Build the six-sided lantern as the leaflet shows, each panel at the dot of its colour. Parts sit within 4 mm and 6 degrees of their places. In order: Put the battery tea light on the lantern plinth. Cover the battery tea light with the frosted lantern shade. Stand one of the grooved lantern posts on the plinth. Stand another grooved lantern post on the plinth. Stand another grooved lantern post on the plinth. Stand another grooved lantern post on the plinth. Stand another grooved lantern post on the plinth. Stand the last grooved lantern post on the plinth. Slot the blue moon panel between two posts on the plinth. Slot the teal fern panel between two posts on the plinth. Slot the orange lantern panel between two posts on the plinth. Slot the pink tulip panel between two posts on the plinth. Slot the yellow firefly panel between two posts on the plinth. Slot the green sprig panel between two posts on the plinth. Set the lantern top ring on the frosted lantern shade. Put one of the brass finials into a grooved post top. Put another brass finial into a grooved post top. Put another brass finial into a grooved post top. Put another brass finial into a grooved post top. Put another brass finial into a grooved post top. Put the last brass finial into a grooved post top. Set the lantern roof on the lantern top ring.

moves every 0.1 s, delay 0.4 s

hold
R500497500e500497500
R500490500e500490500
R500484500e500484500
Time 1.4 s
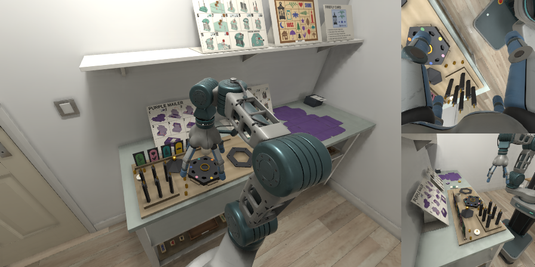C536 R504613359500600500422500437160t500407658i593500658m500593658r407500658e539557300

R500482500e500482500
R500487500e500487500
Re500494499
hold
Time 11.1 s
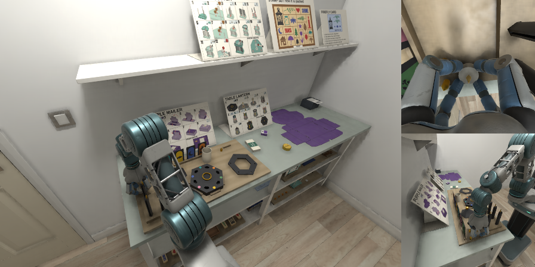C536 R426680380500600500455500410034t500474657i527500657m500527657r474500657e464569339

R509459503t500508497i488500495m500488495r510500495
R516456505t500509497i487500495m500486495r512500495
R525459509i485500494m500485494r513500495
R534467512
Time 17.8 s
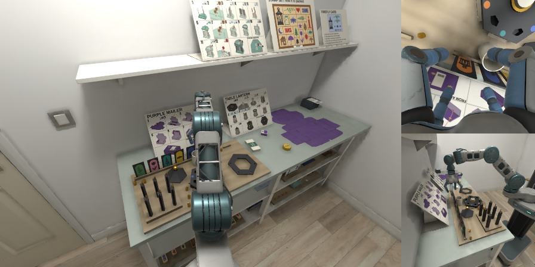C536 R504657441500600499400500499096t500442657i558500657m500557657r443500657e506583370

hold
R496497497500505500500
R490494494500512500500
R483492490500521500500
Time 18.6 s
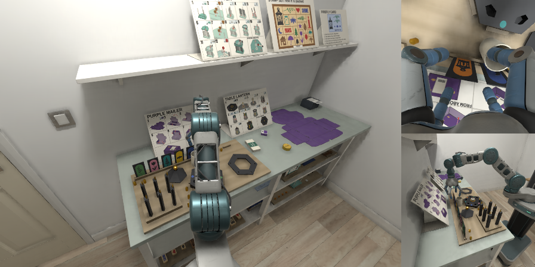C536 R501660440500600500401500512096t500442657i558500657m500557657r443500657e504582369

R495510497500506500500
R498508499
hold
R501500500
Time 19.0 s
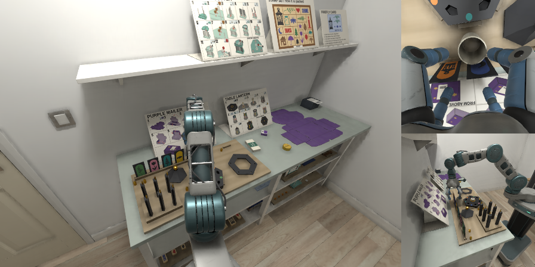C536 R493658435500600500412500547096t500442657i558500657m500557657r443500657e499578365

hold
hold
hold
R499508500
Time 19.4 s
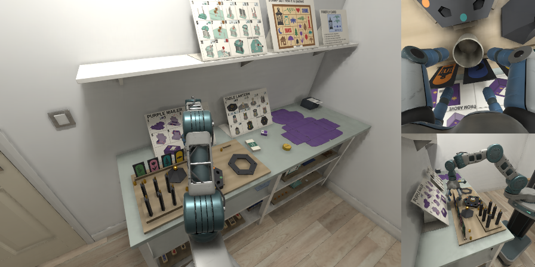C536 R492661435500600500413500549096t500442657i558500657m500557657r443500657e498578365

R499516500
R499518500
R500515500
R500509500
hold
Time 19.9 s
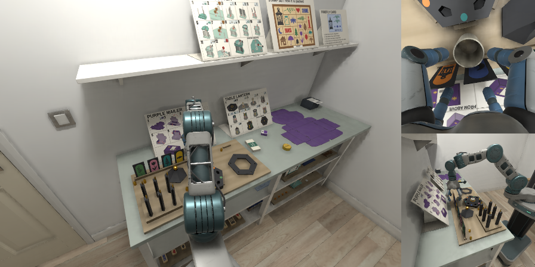C536 R492662435500600500413500549096t500442657i558500657m500557657r443500657e498578365

hold
hold
Rt500512500i488500500m500489500r511500500
R501500499t500503500i495500500m500495500r505500500
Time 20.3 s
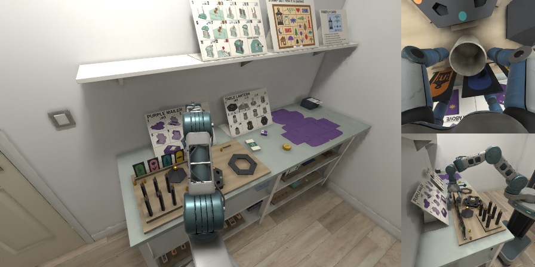C536 R492669435500600500413500549096t500442657i558500657m500557657r443500657e498580367

Rt500503500
Rt500501500i499500500m500495500r505500500
Rt500501500i499500500
Rt500499500i499500500
Rt500502500i497500500
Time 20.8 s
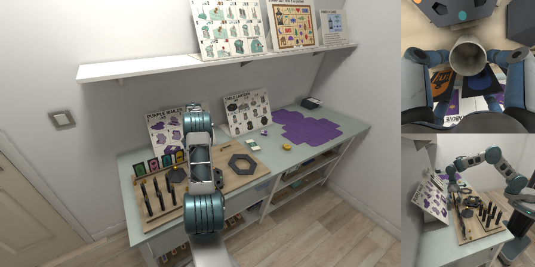C536 R492669435500600500413500549084t500448657i552500657m500551657r449500657e498580367

Rt500506499i491500499m500494499r506500499
Rt500510499i486500498m500489498r511500498
Ri487500497m500489497r511500497
Rt500510499i486500498m500490498r510500498
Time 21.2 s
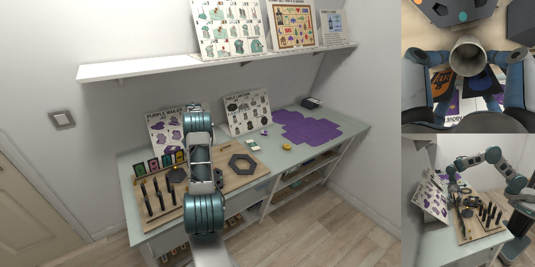C536 R492669435500600500413500549081t500448657i552500657m500548657r452500657e498580367

hold
Rm500498500r503500500
Rt500507499i489500498m500502501r498500501
Rt500505499i492500498m500505501r495500501
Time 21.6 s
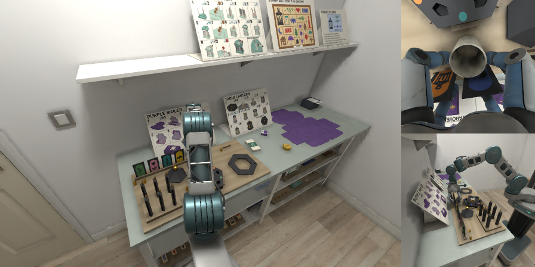C536 R492669435500600500413500549068t500451657i548500657m500538655r462500655e498580367

Rt500504500i494500499m500507502r493500502
Rt500503499i495500499m500507501r493500501
R500495500t500502500i496500499m500506501r494500501
R500487500t500504499i494500499m500502500r498500500
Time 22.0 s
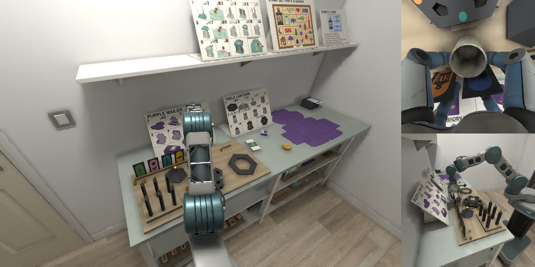C536 R492669435500600500413500549064t500451657i549500658m500535655r465500655e498580367

R500477499t500507499i489500498m500496499r504500499
R500467498t500509498i485500497m500492498r508500498
R502463494t500509498m500492498r508500498
R504467488
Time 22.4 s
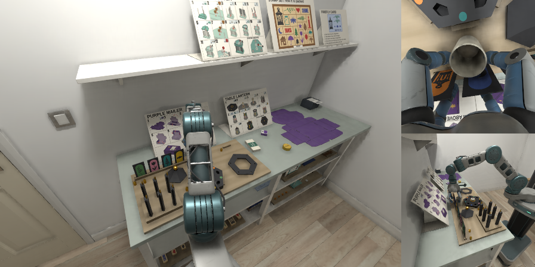C536 R492667435500600500413500549073t500451657i550500658m500542657r458500657e498580366

R509476479t500507499i488501498m500499500r501500500
R515485469t500506499i490501498m500502501r497500501
R520490461t500504500i492501499m500505502r495500502
R522493456t500503500i494501499m500506502r494500502e505477462
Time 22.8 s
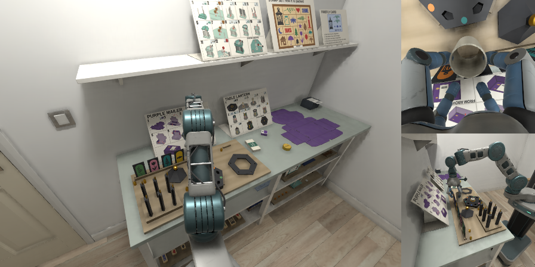C536 R493652432500600501413500549064t500452657i549500657m500535655r465500655e499574361

R522496457499500500500i495501499m500506501r495500501
R519500462i494501499
R514508472t500506499i492501499m500500499r500500499
R509517483t500508499i488501498m500495499r505500499
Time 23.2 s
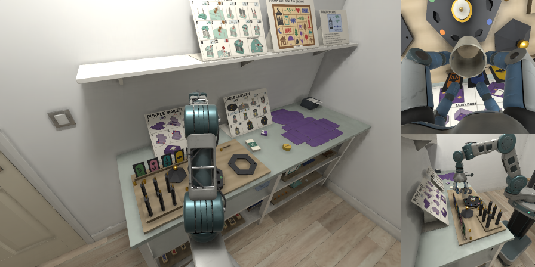C536 R499648419500600501413499549067t500451657i549500657m500537656r463500656e501566351

R503521492t500509498i486501497m500492498r507500498
R501520497t500509498i485501497
R501515499t500508498i487501497m500497499r502500499
R500507500t500506499i490501498m500502501r498500501
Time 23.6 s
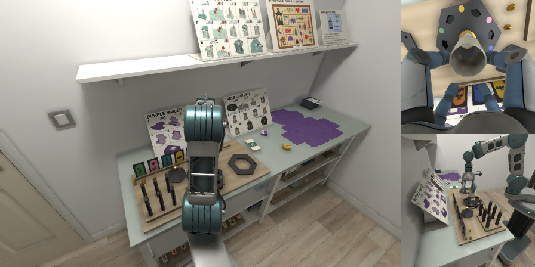C536 R506649405500600501413499549071t500451657i549500657m500541656r459500656e503559337

Rt500504500i493501499m500506502r495500502
Rt500503500i494501499m500507502r494500502
Ri495501499r495500501
R500501500i494501499
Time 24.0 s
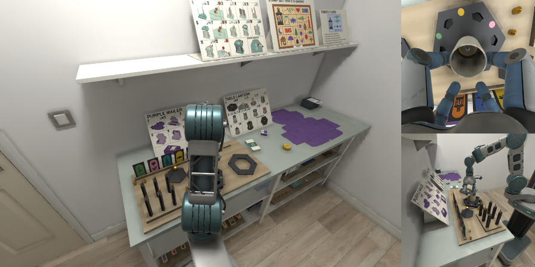C536 R507657403500600500413500549064t500452657i549500657m500535655r465500655e503560338

R501503500t500506499i491501499m500498500r501500500
R501505500t500509498i487501497m500494498r506500498
R501506500i486501497m500493498r507500498
R500506500i487501497
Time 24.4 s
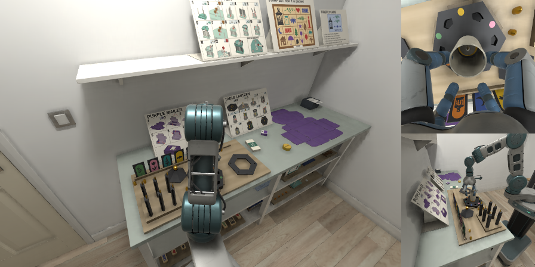C536 R507657404500600500413500549072t500451658i549500657m500541657r459500657e503560339

R500506500t500507499i489501498m500499500r501500500
R500505500t500506499i491501499m500503501r497500501
R500505500t500504499i493501499m500505501r495500501
R500505500t500503499i494501499m500506501r494500501
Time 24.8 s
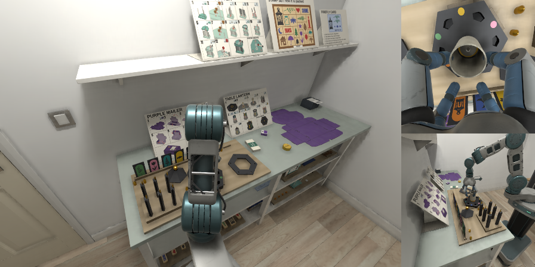C536 R507659404500600500413500549065t500451657i548500657m500536655r464500655e503560339

R500506500t500503500i495501499m500505501r495500501
R500504500t500506499i491502498m500500501r500500501
Rt500509499i486502497m500494499r506500499
Ri486502497m500493498r507500498
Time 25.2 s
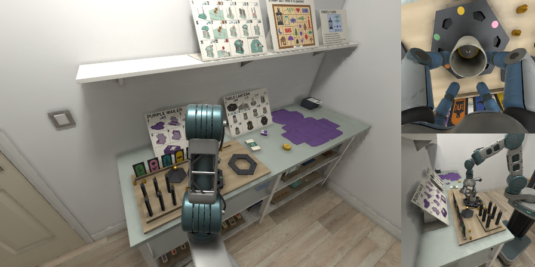C536 R507661404500600500413500549068t500451657i549500658m500538656r462500656e503561341

R500501500i486502497m500494498r506500498
Rt500508499i488502498m500499500r501500500
Rt500504499i494501499
R500502500t500499500i501500500m500502501r498500501
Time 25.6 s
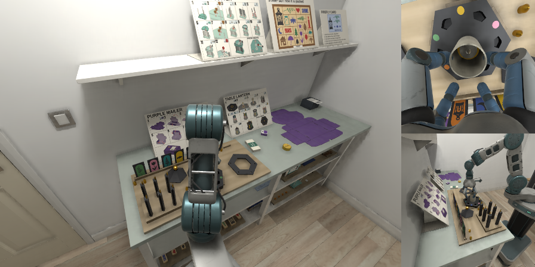C536 R507662404500600500413500549068t500451657i549500657m500538656r462500656e503561341

Rt500498500i502500500m500504500r496500500
R500501500t500496500i504500500m500506500r494500500
R500496500t500490500i510500500m500518501r482500501
R500489500t500488500i511500500m500518501r482500501
R500485500t500493500i507500500m500515501r485500501
R500484500t500501500i501500500m500508501r492500501
